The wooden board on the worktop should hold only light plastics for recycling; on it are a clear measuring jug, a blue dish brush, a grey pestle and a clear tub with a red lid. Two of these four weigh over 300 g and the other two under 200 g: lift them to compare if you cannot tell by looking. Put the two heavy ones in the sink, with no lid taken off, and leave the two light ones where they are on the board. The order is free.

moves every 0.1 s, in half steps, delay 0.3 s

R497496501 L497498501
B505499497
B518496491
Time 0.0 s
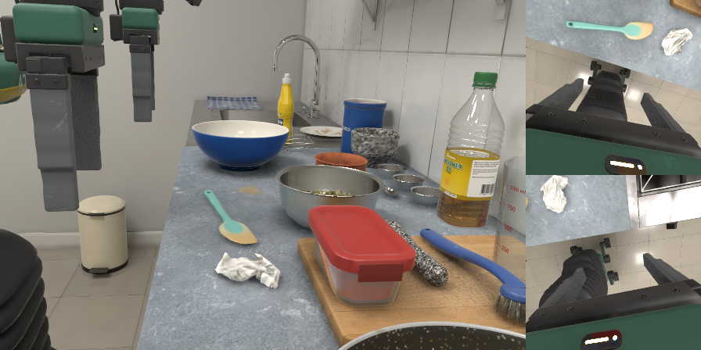C516 R459534348500600500519500402110e409406360 L455529424500600500519500402110e399410445

B533493484
B541492479
B541492479
R505502498 B533493483
B518496491
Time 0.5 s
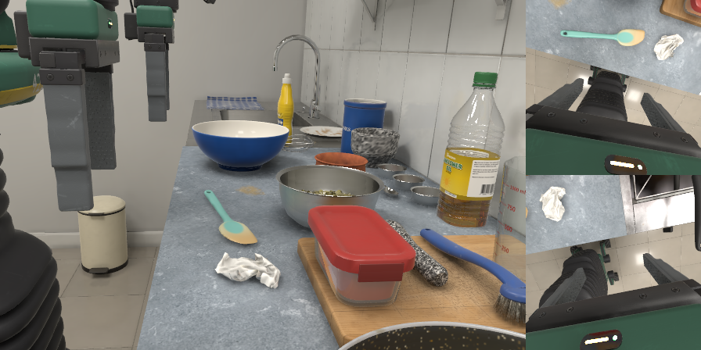C516 R465533345501600500516500401110e416406358 L465528421501600500516500401110e408410444

hold
hold
hold
hold
hold
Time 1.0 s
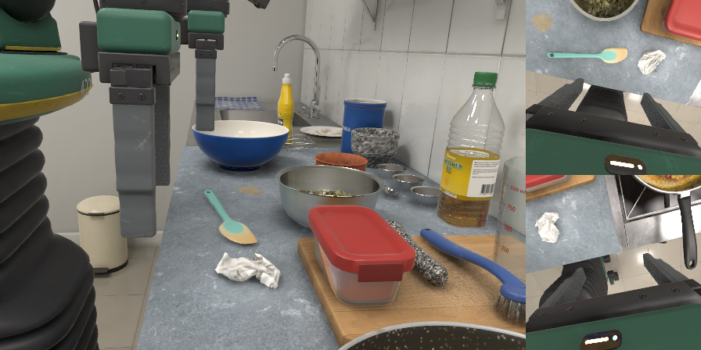C516 R477534339500600500512500401110e427406355 L479529415499600500512501401110e424410441

L506500500
hold
hold
hold
hold
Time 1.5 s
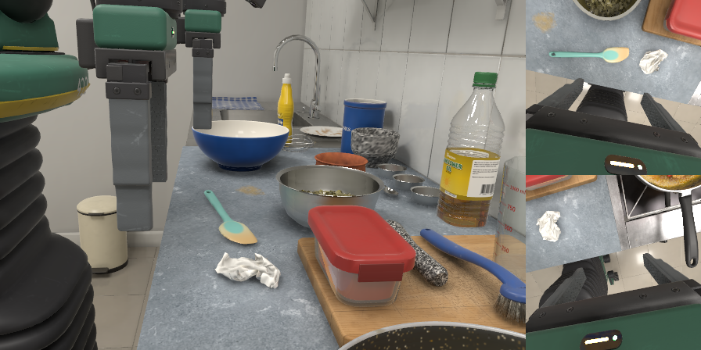C516 R477534340500600500512500401110e427406356 L479529416499600500512500401110e424410442

hold
hold
Le508500512
R497496501500498500460 L498498499500502500500
R501496496500488500460 L509500493503510499500
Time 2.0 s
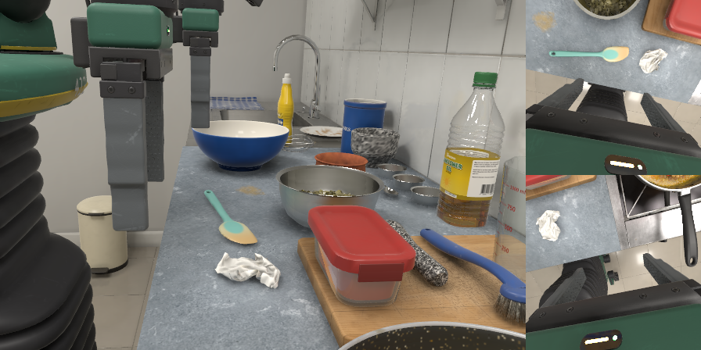C516 R476534340500600500512500401110e427406355 L478529416500600500512500401110e424410442

R506496490499478497460 L521504485504522495500
R512496485499470497461 L529506475507530494500
R513496484499466497500 L534508473507534494500
R513496484497464497500 L535508471507536492500e529522486
R513496484497462497500 L535508471507538492500e532522491
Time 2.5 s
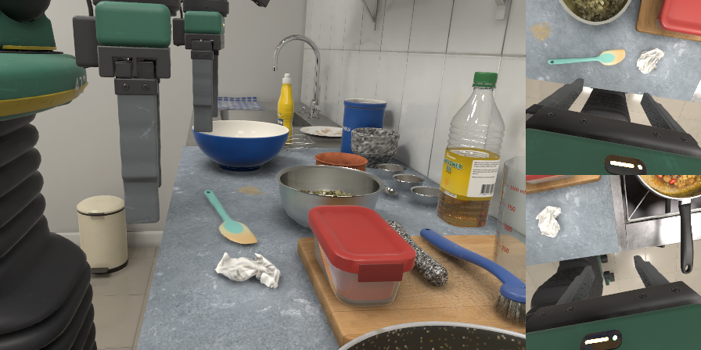C516 R477534338501600500523500403070e428406355 L482530414502600502501502400110e427411442

R515496484497462497500 L537508472507536492500e533524492
R515496484499464497500 L537508472507536492500e533524492
R515496484498464499500 L537508472507536492500e533526493
R513494484496462499500 L537508472507536492500e531526493
R513494484497462497500 L537508472507536492500
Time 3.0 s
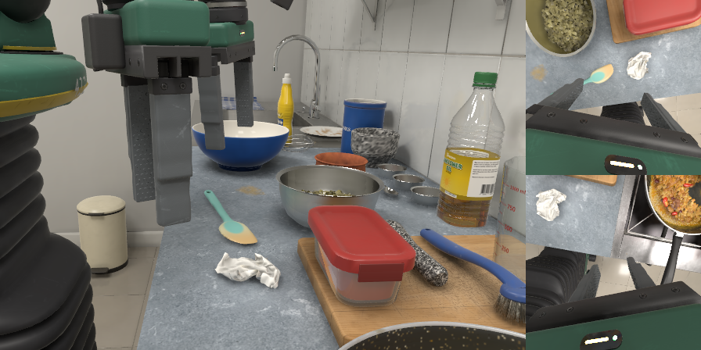C516 R482533334503600499554497416052e430407353 L492533405509599508468511406110e435417438

R513494484500464496500 L535508471507536492500
R513496484499464497500 L534508468507536494500e527526487
R515496484497464497500 L536508469507536494500e527528491
R515496484497464497500 L540508470507536492500e524528492
R515494484497462497500 L538508470507538492500
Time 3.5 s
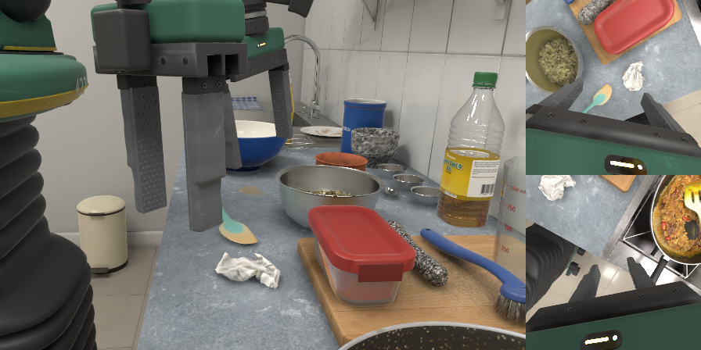C516 R486533329506600499579495439052e432408350 L502536397518598511440520423110e442424435

R513494484499462497500 L536506469506538491500
R512496485499464497500 L536506469506536491500e521530491
R513496484499464497500 L536508469507536492500
R515494484497464497500 L537508472507536492500
R515494484497464497500 L536508469507536492500e521532491
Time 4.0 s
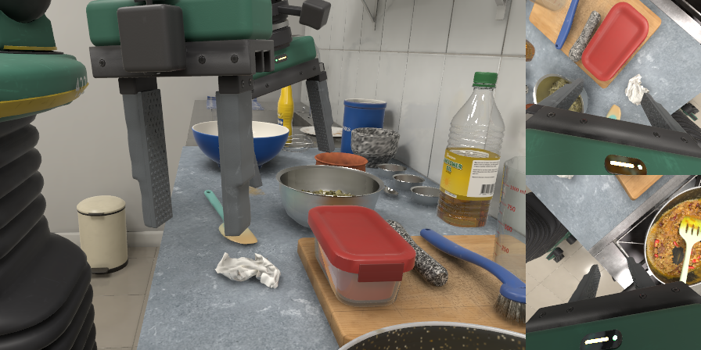C516 R490533324508600500595492470052e434409347 L513538388527596510419528449110e449431432

R512496485499464497500 L534506468507536492500
R511496487499468497500 L529504475505530493500
R508496490499476497500 L523504481504524495500
R502494494499486497500 L513500490501514496500
hold
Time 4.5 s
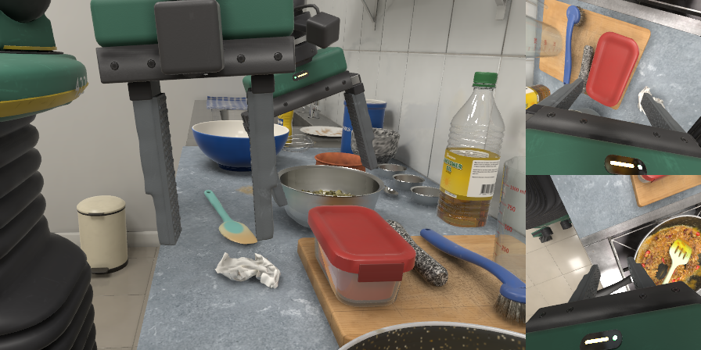C516 R495532319510600501599490504052e435410343 L523541379535593507409536481110e454440429

R497496503
hold
hold
hold
R497496503
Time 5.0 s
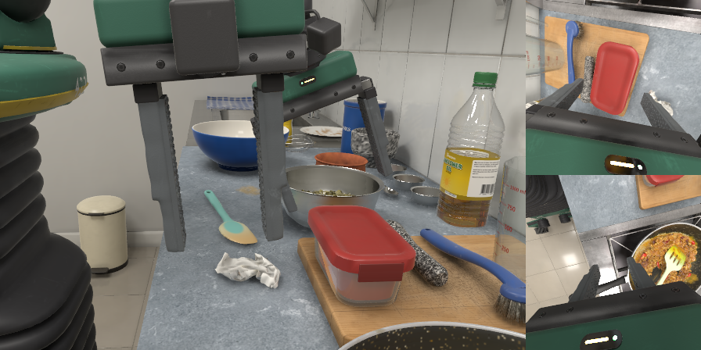C516 R496532318511599502599489513052e435411341 L525542377537593505408537489110e455442428

R495494502 L497494503
hold
hold
hold
hold
L506516500
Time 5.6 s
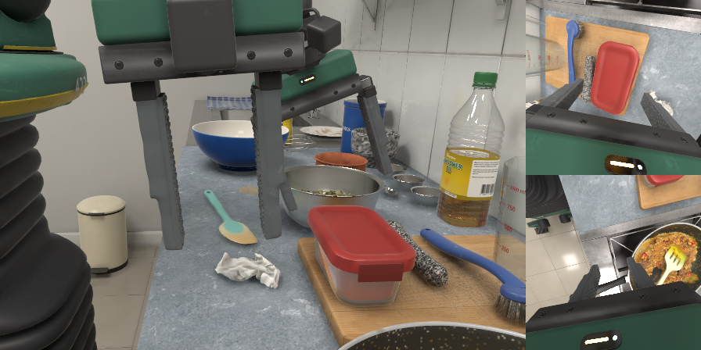C516 R495532318511599502599489512052e435411342 L525542377537593505408537489110e455442428

L517536500
L522548500
L523552502e524554494
L522552504
L521550506
L516544504
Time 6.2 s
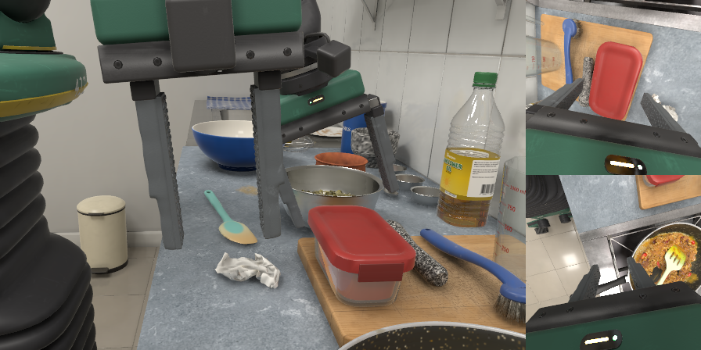C516 R495532318511599502599489512052e435411342 L528548377537593505408537489110e458448426

R497496503 L512534503e512540498
L506516502
hold
hold
L497496501
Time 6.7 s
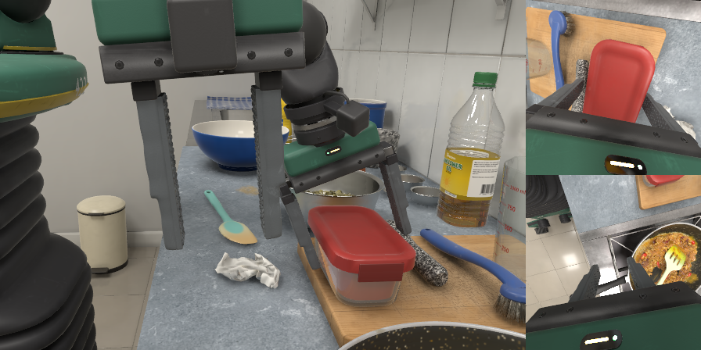C516 R495532318511599502599489512052e435411342 L534562377537593505408537489110e462460425

hold
L497498501500500500470
L497496503
L497494503
hold
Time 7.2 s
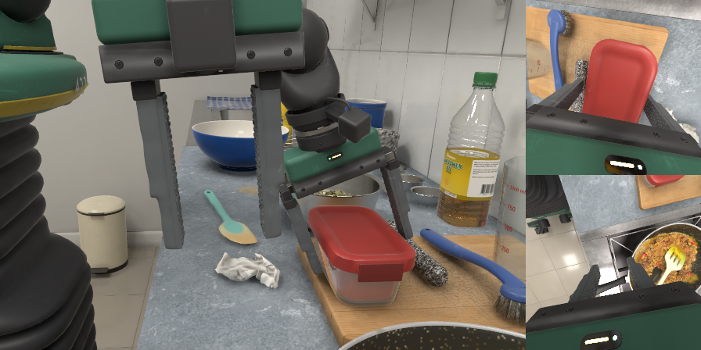C516 R495532318511599502599489512052e435411342 L534562377537593505408537489110e462461426

L499492502
hold
L497488503
L491466501
R500498506 L488438502
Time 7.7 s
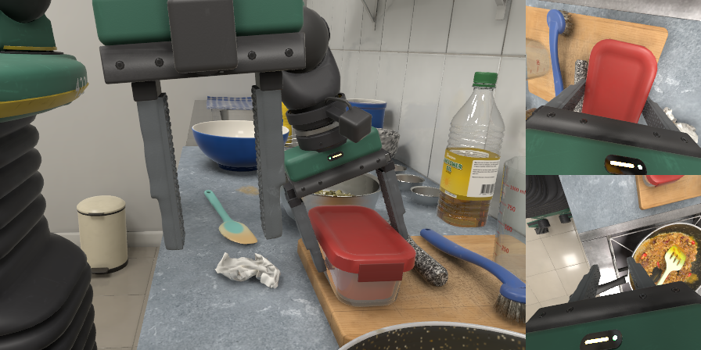C516 R495532318511599502599489512052e435411342 L534562377537593505408537489098e462461426

R513502527 L483408506
R532508549 L476394518
R548514570 L474402545
R558518583499498497500 L470422572
R562520589 L469452595e477434568
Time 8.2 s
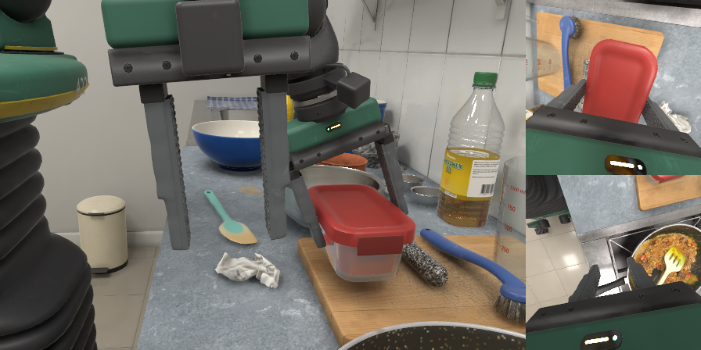C516 R497532320511599502599489512052e436411342 L533551378537593505408537489097e460453428

R562518589501498498500 L467474605501500503500
R561518586501498498500 L466488609
R561518584 L466492609
R561520584501498498500 L466494609
R560520584501498496500 L468494610501498503500
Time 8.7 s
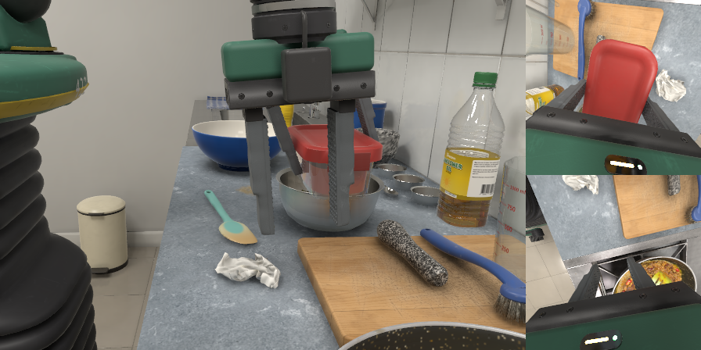C516 R513538341511599502598489514052e448416348 L526535396537593504408537489097e453433443

R560520584500498496500 L468494610
R561518584500498496500 L468494610501500503500
R561518584 L466494609
R561518584501498498500 L467494607
R561520584 L468494608e468486554
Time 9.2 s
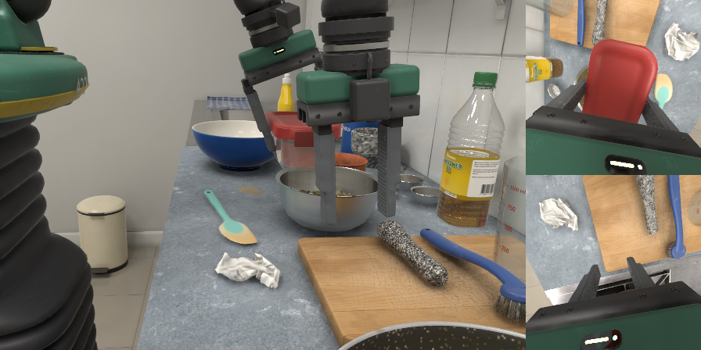C516 R530544363512599502598488515052e461426358 L518535425536593504408536489097e444421458

R558518581501498496500 L468496608499500502500
R550514569 L467496605
R538510551501498496500 L469494602
R519504527 L472494588502498501500
L476494566
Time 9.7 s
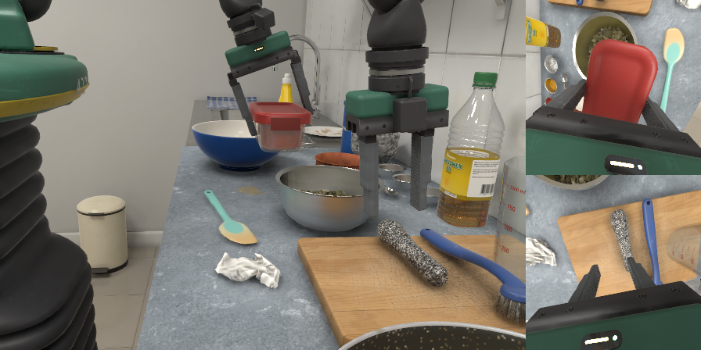C516 R547550385512599502598488517052e472443369 L510535453535594504407535489097e434416472

R499496497 L485492533502500501500
L494492509
hold
hold
hold
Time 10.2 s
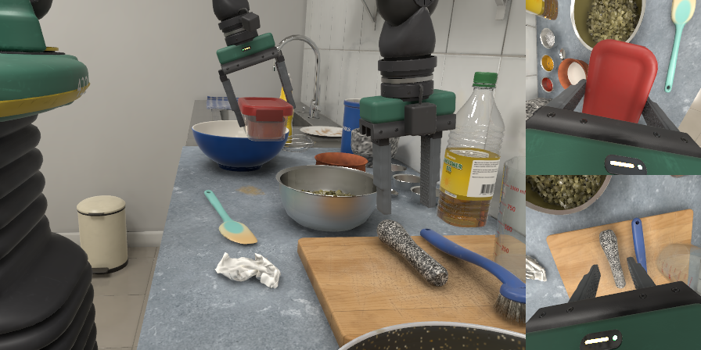C516 R552552393513599502598487517052e474449373 L504535474535594504407535489097e426414481

hold
R495496496 L495494496
R496496494 L496492494
L496492494
R497496497
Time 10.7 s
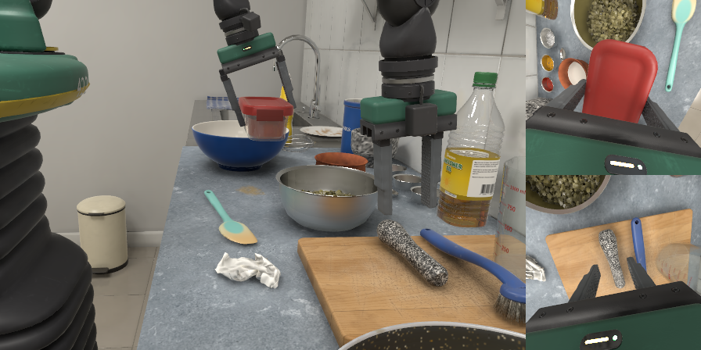C516 R552552392513599503598486517052e475449373 L505535474534594504407535489097e426415481

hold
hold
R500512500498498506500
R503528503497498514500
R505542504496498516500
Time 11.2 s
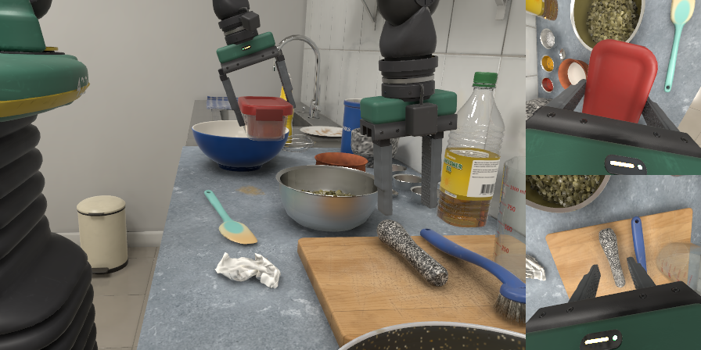C516 R552552392513599503598486517052e474449373 L504535473534594504407535489097e426414480

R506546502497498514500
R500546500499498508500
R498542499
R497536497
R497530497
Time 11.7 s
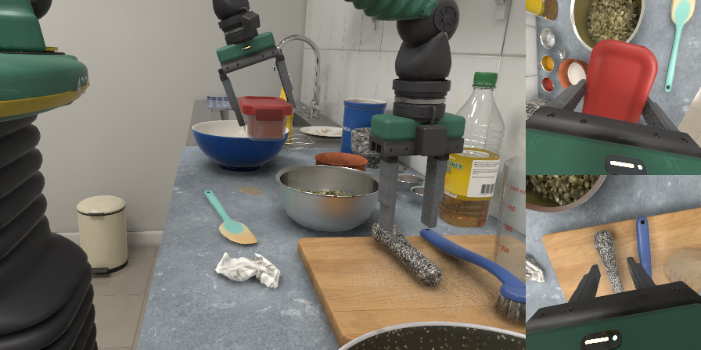C516 R554560393503600500598497519052e479466374 L505535473534594504407535489097e426414480

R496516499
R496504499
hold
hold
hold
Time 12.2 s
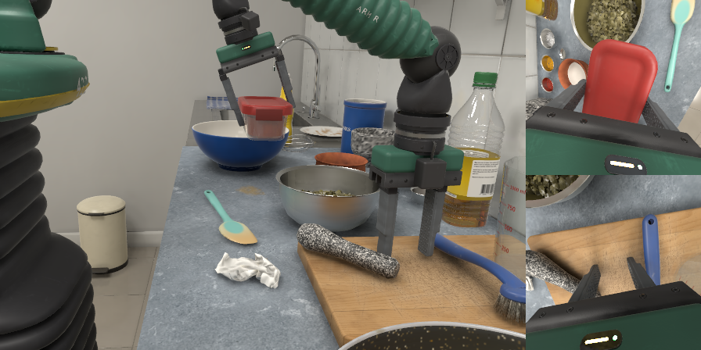C516 R554570393502600500598498520052e481476375 L504535473534594504407535489097e426414480

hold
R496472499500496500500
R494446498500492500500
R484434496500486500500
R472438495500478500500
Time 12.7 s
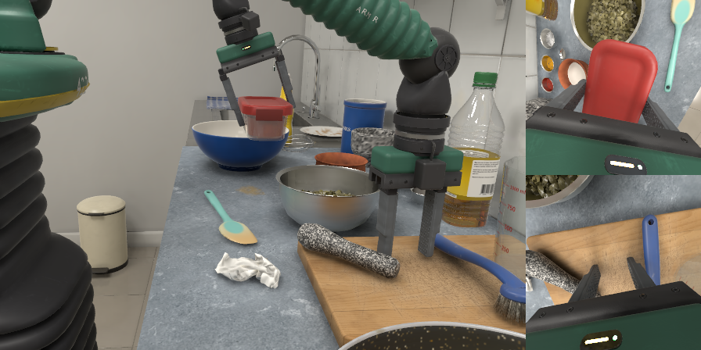C516 R554570393502600500598498520052e481475375 L504535473534594504407535489097e426414480

R464456494499472502500
R457478494499466502500
R451492494499466502500e482450497
R447494492499466502500
R447494492499464502500
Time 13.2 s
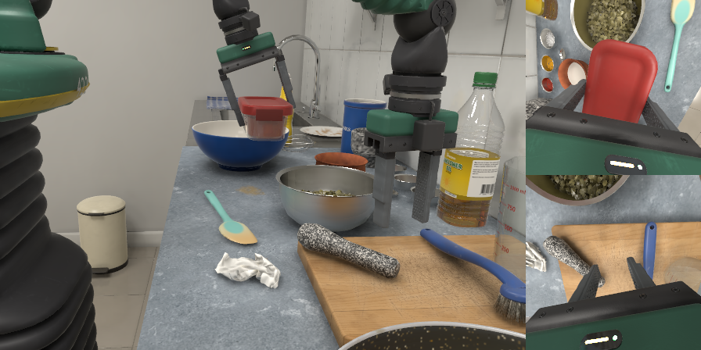C516 R550557393502600500594498535052e478459373 L504535473534594504407535489097e426414480

R449494493499464502500
R451496494499466502500 L497494497
R455502495499468502500
R465512495500476500500
R474524496502486501500
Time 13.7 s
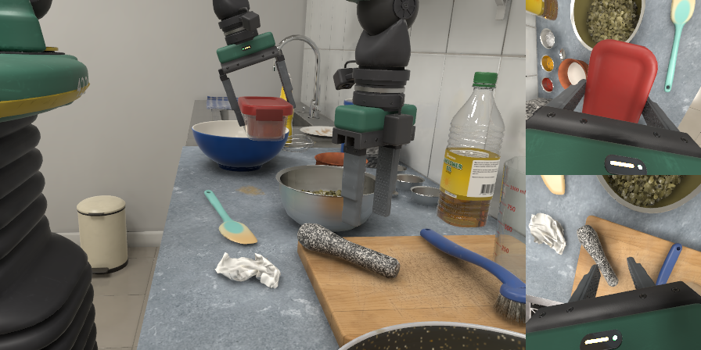C516 R537556391501600500577499564052e473445371 L504535473534594504407535489097e426414480

R484538496
R493548497
R499546497500500500500
R499538497
R496520499
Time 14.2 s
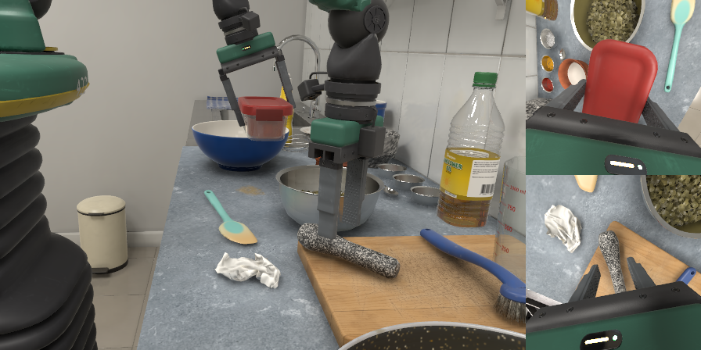C516 R529562391500600500564500577052e472443370 L504535473534594504407535489097e426415480

R496504499
hold
hold
R499496497500500500460
R499498497500500500460
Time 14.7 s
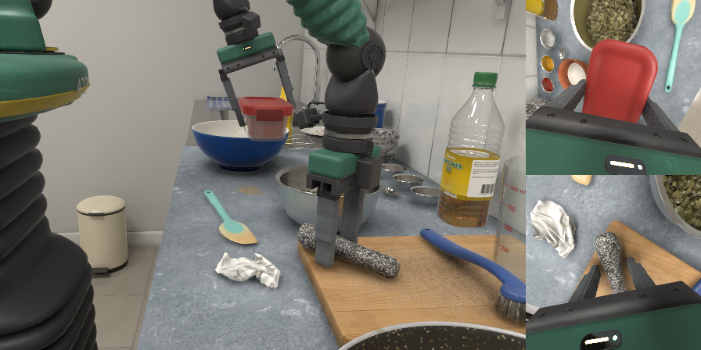C516 R529570391500600500564500577052e475449370 L505535473534594504407535489097e426414480

R496498499500500500460
R496496499500500500463
hold
R494480498
R493454497
